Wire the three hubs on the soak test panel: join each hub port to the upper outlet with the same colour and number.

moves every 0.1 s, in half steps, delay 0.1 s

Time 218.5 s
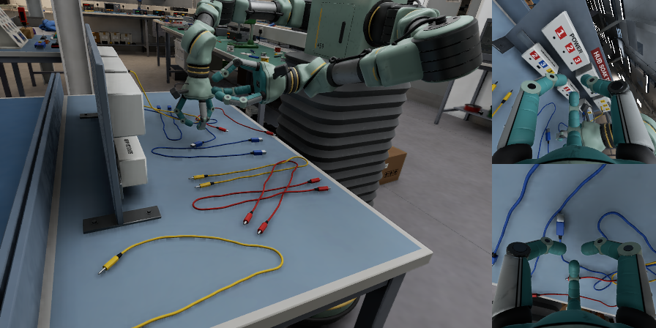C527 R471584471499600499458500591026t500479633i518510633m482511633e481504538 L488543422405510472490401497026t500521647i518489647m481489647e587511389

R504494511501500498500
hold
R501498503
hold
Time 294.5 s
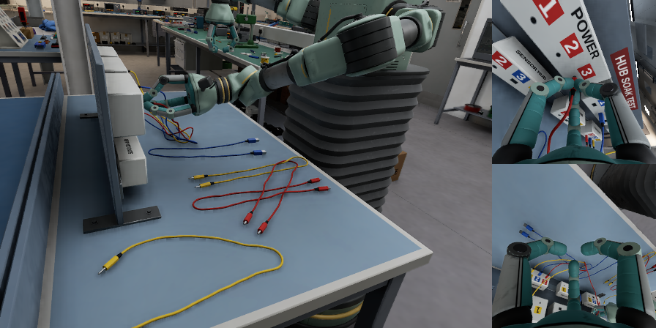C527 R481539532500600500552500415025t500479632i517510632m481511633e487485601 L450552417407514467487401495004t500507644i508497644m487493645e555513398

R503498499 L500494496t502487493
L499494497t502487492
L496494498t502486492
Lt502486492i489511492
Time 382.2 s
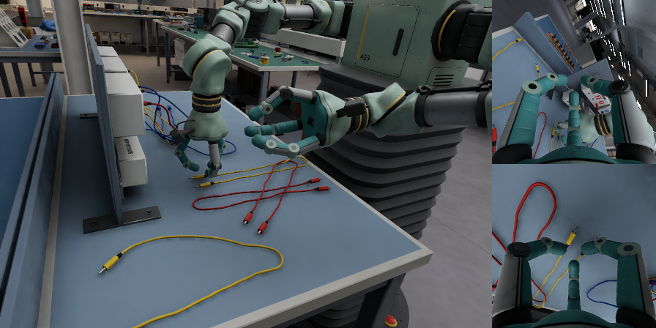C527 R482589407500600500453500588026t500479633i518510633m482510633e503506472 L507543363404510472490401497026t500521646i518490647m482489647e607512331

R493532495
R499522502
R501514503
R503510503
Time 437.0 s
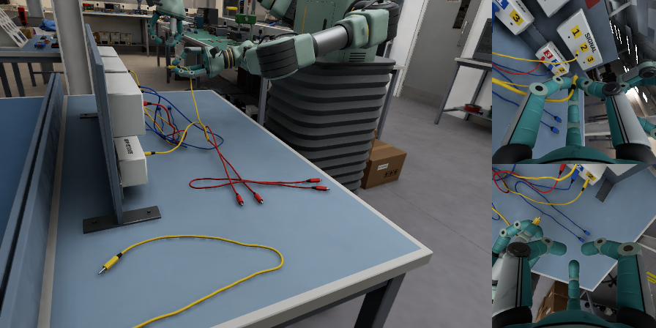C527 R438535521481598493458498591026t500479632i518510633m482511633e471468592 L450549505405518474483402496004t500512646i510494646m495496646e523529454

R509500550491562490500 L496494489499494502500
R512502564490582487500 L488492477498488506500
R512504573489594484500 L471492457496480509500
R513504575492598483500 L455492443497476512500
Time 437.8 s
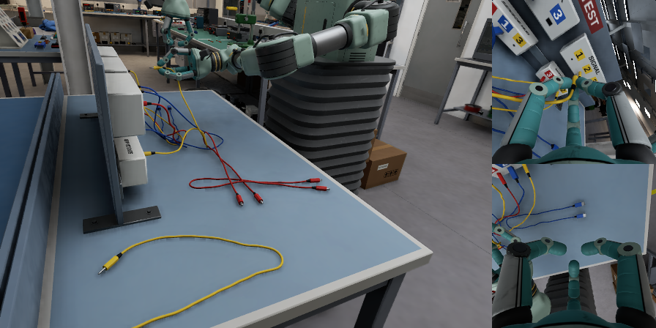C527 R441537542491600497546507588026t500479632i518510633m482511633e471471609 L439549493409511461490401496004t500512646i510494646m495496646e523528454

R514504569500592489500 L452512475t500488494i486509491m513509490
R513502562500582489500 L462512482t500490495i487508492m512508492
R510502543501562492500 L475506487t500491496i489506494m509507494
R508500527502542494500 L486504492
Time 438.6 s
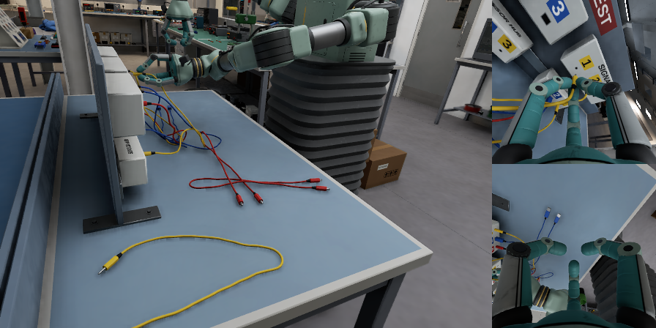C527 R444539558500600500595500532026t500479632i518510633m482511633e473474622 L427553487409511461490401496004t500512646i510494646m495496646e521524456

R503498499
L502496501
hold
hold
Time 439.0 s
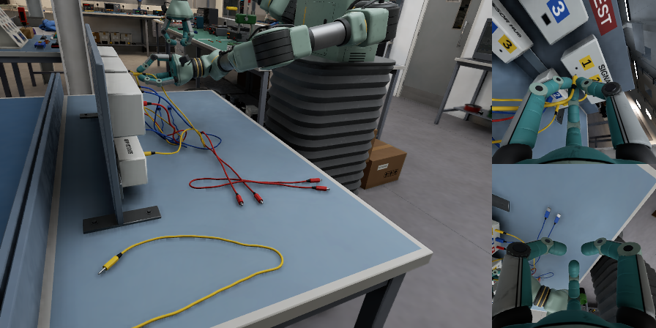C527 R444539558500600500595500531026t500479632i518510633m482511633e473474622 L427553487409511461490401496004t500512646i510494646m495496646e521524456

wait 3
L501498498499498502500
L497498497499494502500
L494498498499492502500
L494498498499492502500
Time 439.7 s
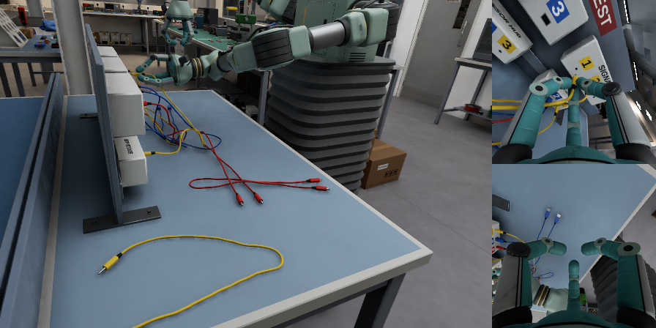C527 R444539558500600500595500532026t500479632i518510633m482511633e473474622 L427553487409510459490401496004t500512646i510494646m495496646e520524457

L494498498499494502500
L493496495
L488494493
L484494491
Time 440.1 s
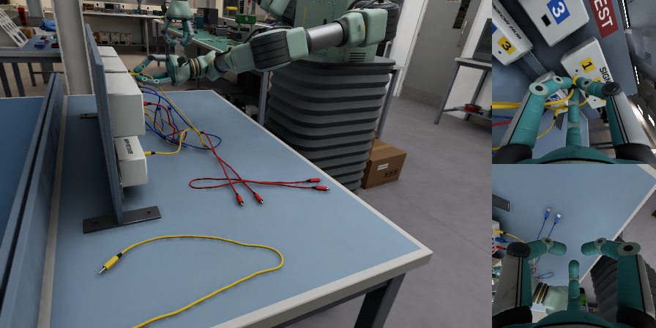C527 R444539558500600500595500532026t500479632i518510633m482511633e473474622 L425553487411510456491400496004t500512646i510494646m495496646e519525460

L482496490
L486498492
L488498493500498500500
L492498494499496502500
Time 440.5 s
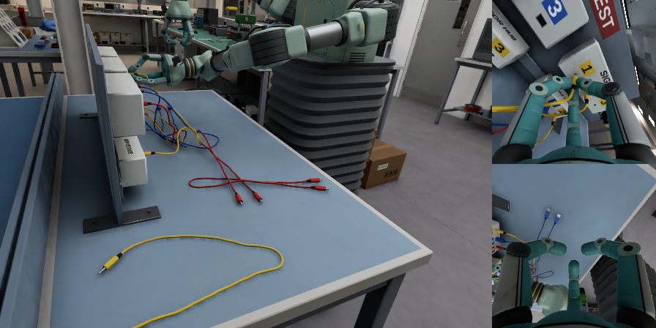C527 R444539558500600500595500532026t500479632i518510633m482511633e473474622 L422553485411509456491400496004t500512646i510494646m495496646e519524461

L493496495499494502500
L495498496501494503500t500490495i488507493m511508492
L495496496t500489494i486508491m513509491
Lt500488494i485509491m514509490
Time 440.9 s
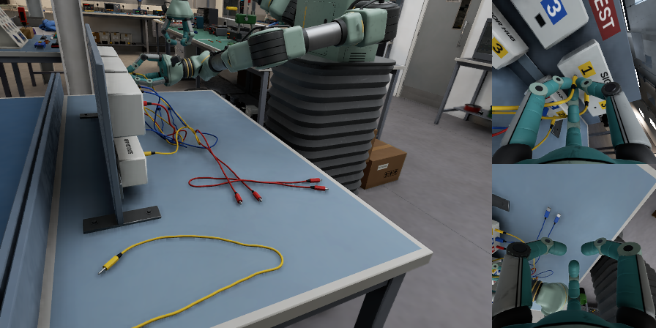C527 R444539558500600500595500532026t500479632i518510633m482511633e473474622 L420553485412509453492400496003t500511646i510494646m495496645e518525463

Lt500487493i484510490m515510489
hold
hold
L496496494
L491496490
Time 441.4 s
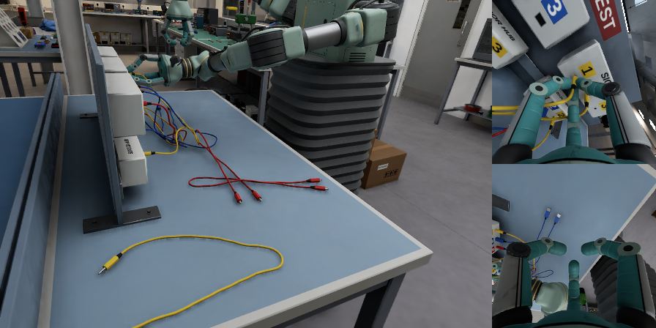C527 R444539558500600500595500532026t500479632i518510633m482511633e472474622 L420553485412509453492400496003t500511646i509494645m496496645e518525464

L486494487
L483494484
L481494483
L482496481
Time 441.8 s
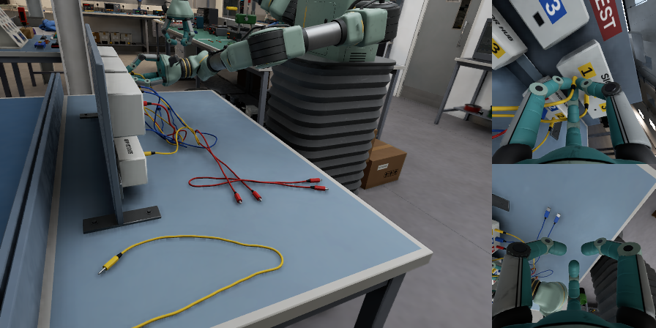C527 R444539558500600500595500532026t500479632i518510633m482511633e472474622 L419553484412509453492400496002t500511645i509494645m496496645e517525464

L485496485
hold
hold
L496496489
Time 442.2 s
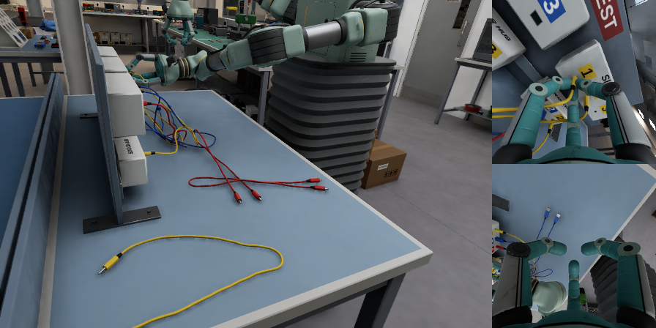C527 R444539558500600500595500532026t500479632i518510633m482511633e472474622 L418553484412509454492400496002t500510645i509493645m497496644e517524465

L502496494e496494505
L506496496
L509498499
R504496500
hold
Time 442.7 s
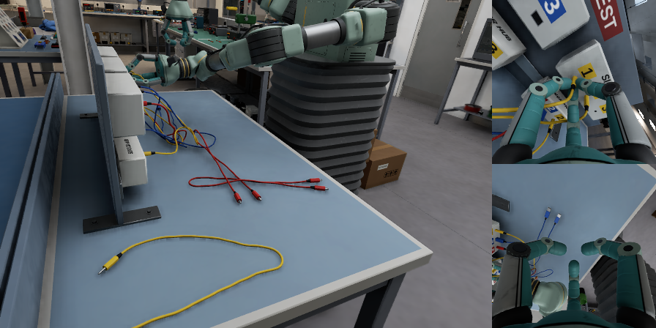C527 R443539558500600500595500532026t500479632i518510633m482511633e472474622 L418553484412509453493400496002t500511645i509493646m496496645e517524464

Lt500490495i487509492m511508492
Lt500492496i489507494m509507494
Lt500491496i488508493
Lt500491496i489507493
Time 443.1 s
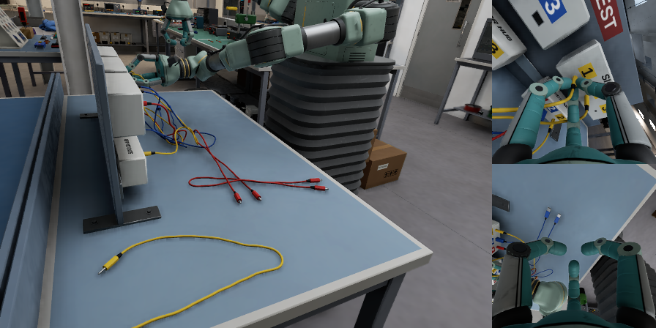C527 R444539558500600500595500532026t500479632i518510633m482511633e472474622 L418553484412509453493400496003t500512646i509494646m496496645e517524464

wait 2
R498512488t500504500i496497500m504498500 Lt500492496i491506494m508506495
R493528475500502500500 Lt500499498i498502497m499501498
R483558453500506500500t500504500i495497500m504497500 L509496499t500507500i506498500m490495501
R477580438500508500500t500504500i495498500m504497500 L512496503t500509501i508496501m487493502
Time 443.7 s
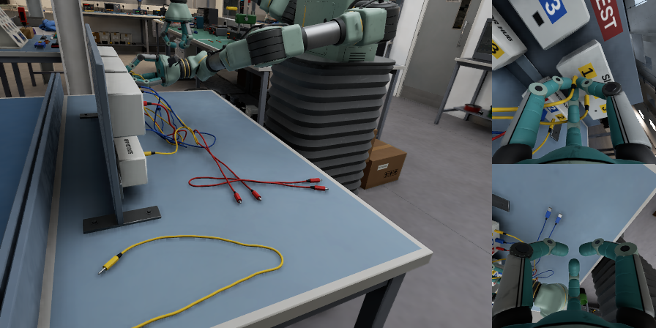C527 R443542556500600500595500531019t500482632i515508633m485509633e472475621 L418553484412509453493400496005t500513646i510493645m494496645e517524464

R475604432500508500500i495498500m504497500 L517496505t500509501i509496502m487493502
R476616440499508502500t500504501i495498500m505498500 L522496509t500504500i505497501m489494501
R483624458t500504501i497498500m504498500 L540490517t500501500i502499500
R491622476t500504500 L559480525m495497500
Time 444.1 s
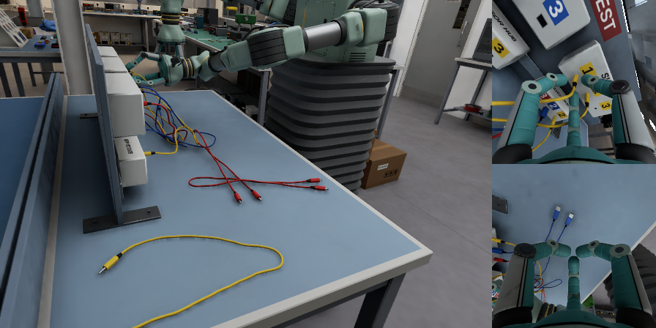C527 R438561545500600500596500526008t500487633i509506633m490506633e466485609 L421553485412509453492400496027t500522646i518489647m481489646e518525463

R499610491t500502498i497498498m503498498 L577450533500506500500
R502590496t500501499i499499499m501500499 L588426529500510500500m501501500e519482451
R503562497t500501500i501500500m501500500e495536481 L602422507500516500500m504502500
R503538497i501500501m500500501e496524483 L613444479500516500500
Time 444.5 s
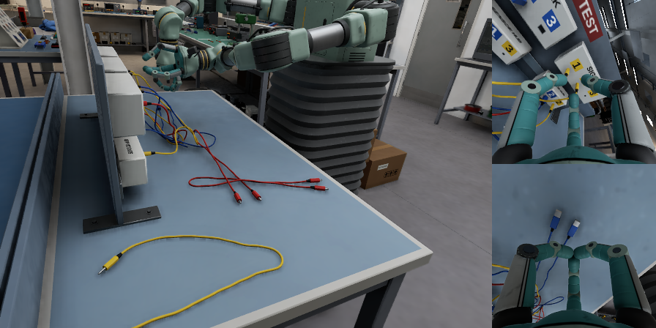C527 R437580543500600500597500526002t500490632i507504632m492505632e464498605 L434544491410509457492400496029t500521647i518489646m478487647e520525458

R503518499 L619476451501516498500m503502500
L615498434501516498500
L605512434500514500500
L589514440500512500500
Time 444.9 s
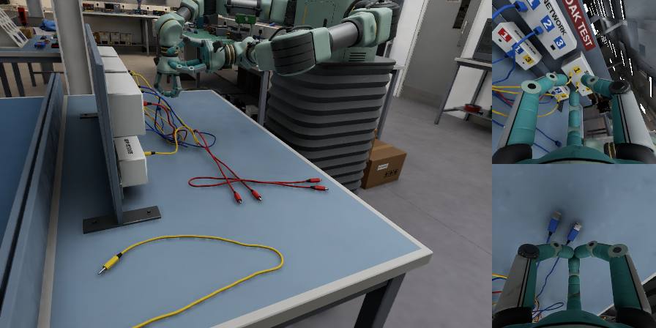C527 R437584542500600500597500526003t500491632i508504633m492505633e464500604 L454541483406510466490401496026t500521647i518489646m482489647e531523441

L566510459500508500500
L542504472
L523500488500502500500
hold
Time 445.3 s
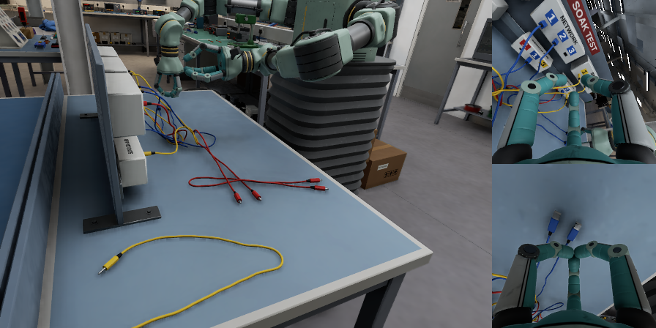C527 R437584542500600500597500526003t500491632i508504633m492505633e464500604 L464542476405510471490401497026t500521647i518489646m482490646e543523429

hold
L502498501
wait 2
Rt500492500i507505500m493504500
Rt500488500i510506500m490506500
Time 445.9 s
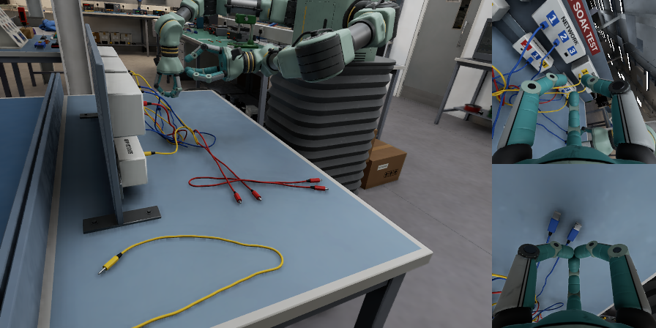C527 R437584542500600500597500526003t500490632i508505633m492505633e464500604 L465543476405510471490401497026t500521647i518489646m482490646e544523428

Rt500490500
hold
hold
hold
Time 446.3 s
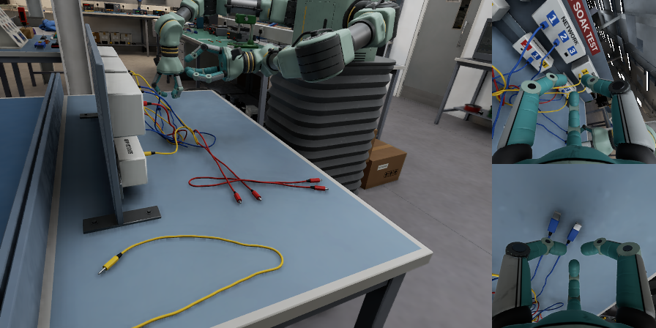C527 R437584543500600500597500526026t500479632i518510633m482510633e464500604 L465543476405510471490401497026t500521647i518489646m482490646e544523428

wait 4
R500504504
R497516512500498500500
R494532519500496500500
R492548525500494500500
R493550521
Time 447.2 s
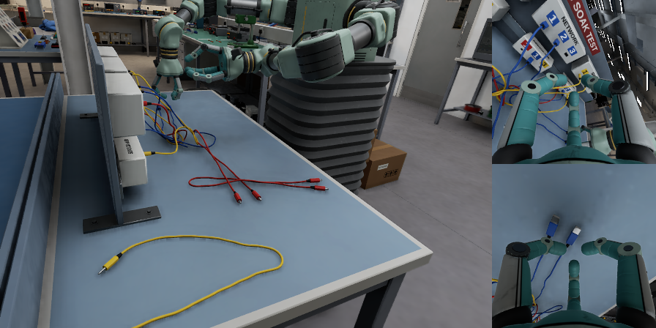C527 R436587544500600500596500527026t500479632i518510633m482511633e464502604 L465543476405510471490401497026t500521647i518489646m482490646e544523428

R496544515
R499528506
R502518501
R503508499
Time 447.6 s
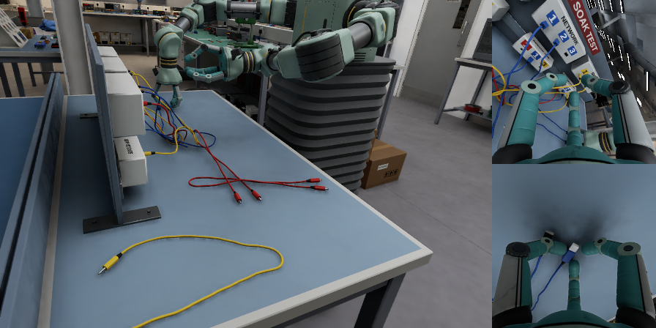C527 R434595547500600500596500528026t500479632i518510633m482511633e464507605 L465543476405510471490401497026t500521647i518489646m482490646e544523428

hold
Rt500499502
hold
hold
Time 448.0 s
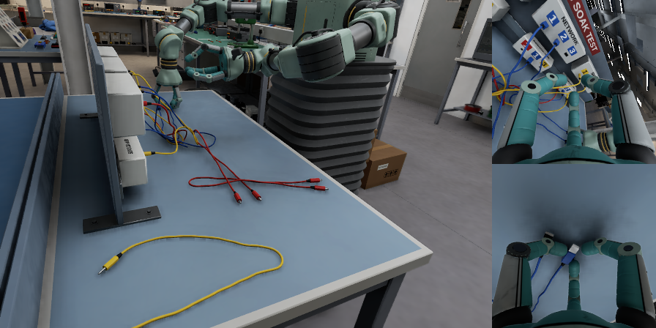C527 R434595547499600499596501528025t500480631i518510633m482511633e464508605 L465543476405510471490401497026t500521647i518489646m482490646e544523428

Rt500498502
hold
R504502502t500497503
R504494502502498496500
R504482502
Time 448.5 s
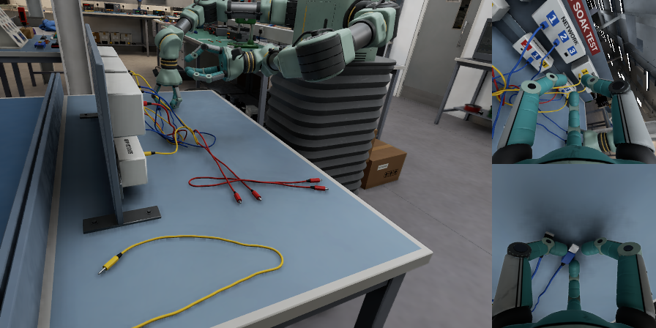C527 R434595547499600499596501528025t500480632i518510633m482511633e464508605 L465543476405510471490401497026t500521647i518489646m482490646e544523428

R501462498t500497502
R492450488500498500500t500499500
R481446474500496500500t500501499
R474458465t500502498
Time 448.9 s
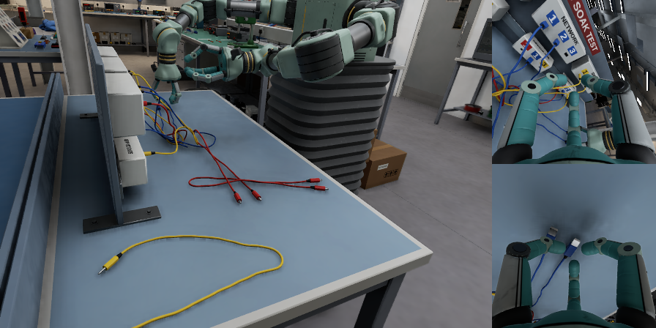C527 R433590546500600500596500530027t500477634i518510633m482511633e464505605 L465543476405510471490401497026t500521647i518489646m482490646e544523428

R470468463
R476478470500498500500
R485484480
R494490489
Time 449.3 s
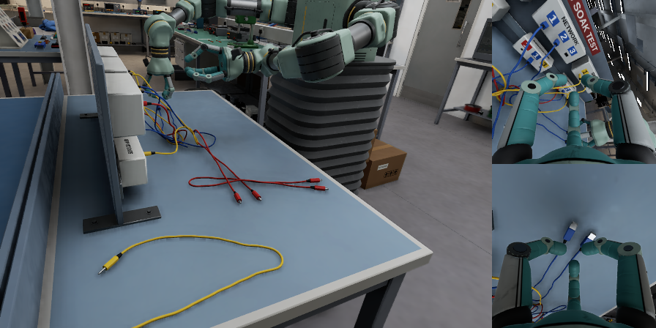C527 R428585540500600500595500531026t500479633i518510633m482511633e463502598 L465543475405510471490401497026t500521647i518489646m482490646e544523428

R499494497
hold
hold
R502498501
hold
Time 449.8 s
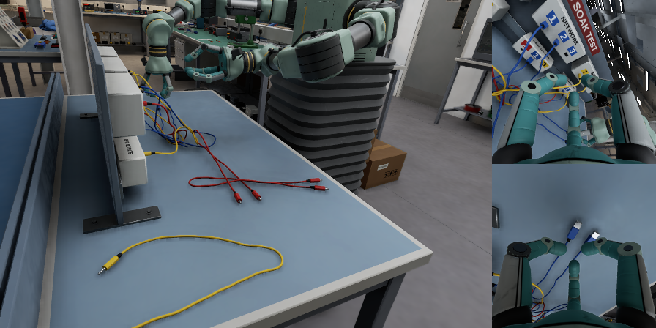C527 R427584539500600500595500532026t500479633i518510633m482511633e463502596 L465543476405510471490401497026t500521647i518489646m482490646e544523428

hold
R499504506
R497514512502498501500
R491532522
R488546528500496500500
R489548526
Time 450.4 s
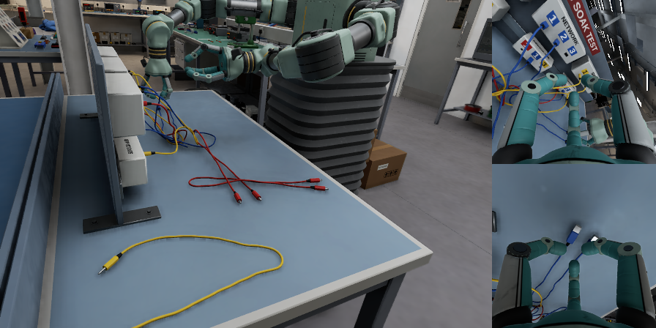C527 R426586540500600500595500532026t500479633i518510633m482511633e463504596 L465543476405510471490401497026t500521647i518489646m482490646e544523428

R495540517
R499526506
R504518502
R503510499
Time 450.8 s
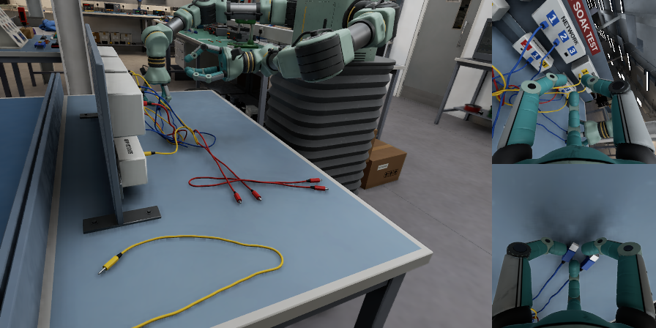C527 R425595544501600500594500533026t500479633i518510633m482511633e463509597 L465543476405510471490401497026t500521647i518489646m482490646e544523428

R502506501
hold
hold
hold
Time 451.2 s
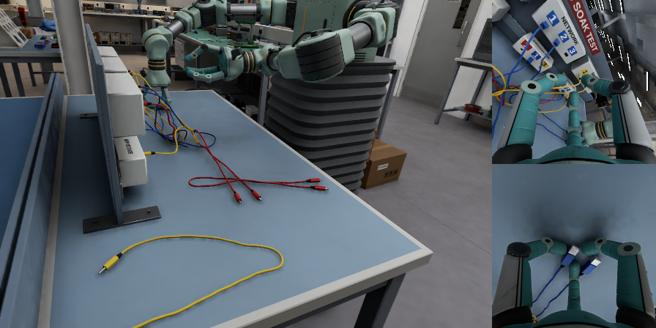C527 R424596544500600500594500533026t500479633i518510633m482511633e463510597 L465543475405510471490401497026t500521647i518489646m482490646e544523428

R504498500t500504500i496498500m504498500
R504500500t500505500i495497500m504497500
Rm504497500
Rt500499500i495497500m500499500
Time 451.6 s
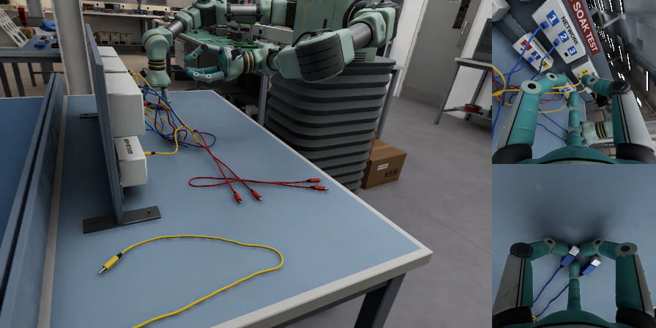C527 R424597544500600500594500533019t500482633i515509633m485509633e463510597 L465543476405510471490401497026t500521647i518489646m482490646e544523428

Rt500501499i497498498m503498498
Rt500505496i494496495m507496495
Rt500509495i492495493m510494493
hold
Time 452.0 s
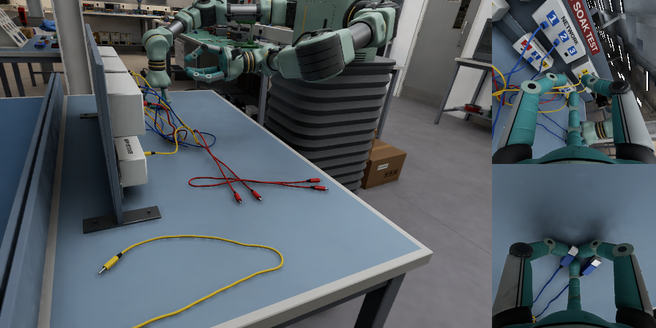C527 R425597544500600500594500533014t500482632i511507631m488508631e463510597 L465543476405510471490401497026t500521647i518489646m482490646e544523428

Rt500509496i495495496m506493495
Ri496494497m504492497
Rt500508496m502492497
Ri497494497m502491497
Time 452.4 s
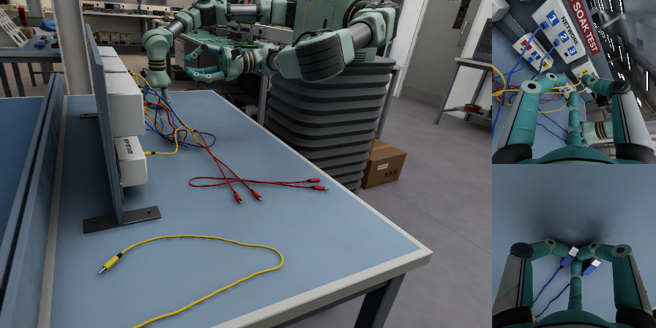C527 R425597544500600500594500533010t500483632i509507630m492509630e463511597 L465543476405510471490401497026t500521647i518489646m482490646e544523428

hold
R502496501
R502492501
R504482502t500508495i498493497m501490497
R511458505
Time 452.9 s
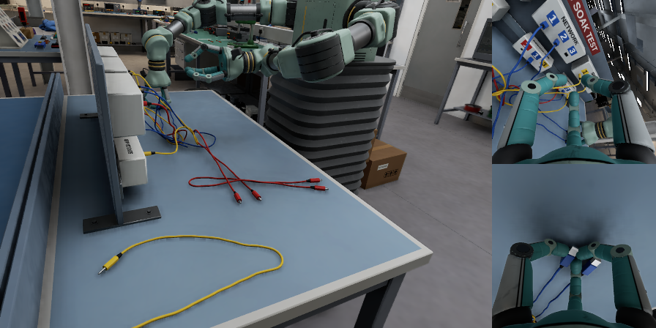C527 R424597544500600500594500533010t500483632i509507631m492509631e463510597 L465543476405510471490401497026t500521647i518489646m482490646e544523428

R518432508
R531402513
R540382513t500509494m500490496
R548376501500494500500
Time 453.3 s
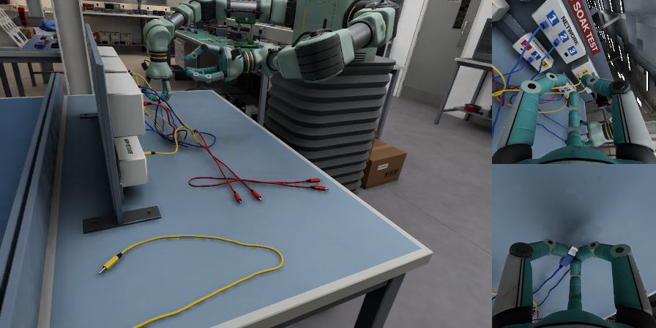C527 R427587545500600500594500533010t500483632i509506631m492508631e463504601 L465543476405510471490401497026t500521647i518489646m482490646e544523428

R547382481502482501500
R541404456501452503500i499494497m499490497
R533426438500424504500
R528446420500404504500
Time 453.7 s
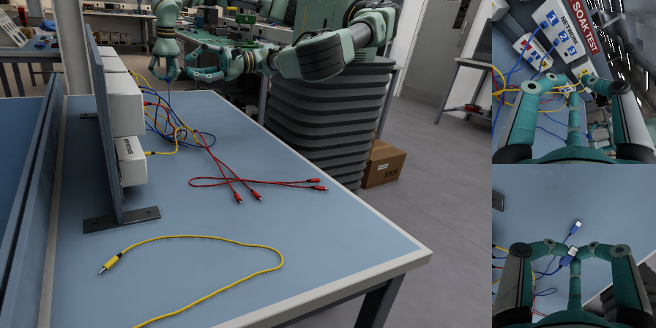C527 R434567543499600500590501543010t500482632i509506631m492507631e465490605 L465543476405510471490401497026t500521647i518489646m482490646e544523428

R527456407501400507500
R526460400501398507500t500510494i500493498m499491497
R525462397503398508500 L503496503
R524462399503400508500 L503496519e484498513
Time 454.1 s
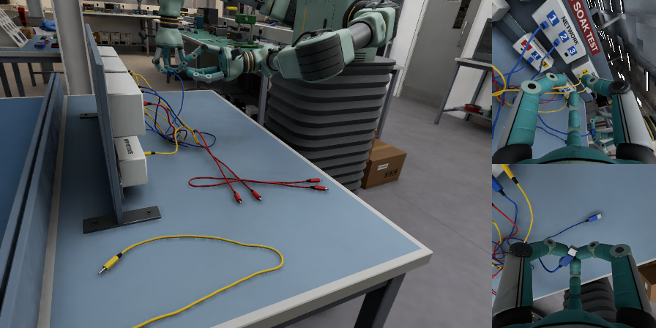C527 R439559527495600499551503586010t500482632i509506631m492507631e465484593 L465543475405510471490401497026t500521647i518489646m482490646e544523428

R521466405505406509500 L500498541
R520468417504418506500 L495498576
R516474433504432506500 L492496603499500502500
R513480455503452503500 L492496610
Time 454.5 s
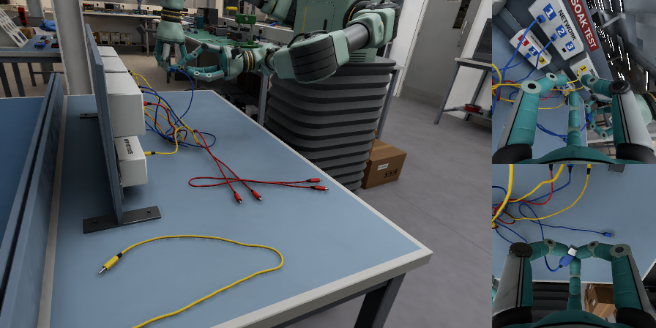C527 R442553510492600498495501600011t500482632i509506631m491507631e468481578 L464543481405510471490401497026t500521647i518489646m482490646e539525432

R507488473501468503500 L495496598
R505492489499484502500 L498496571
R504496495 L499496548e476512540
L501496522
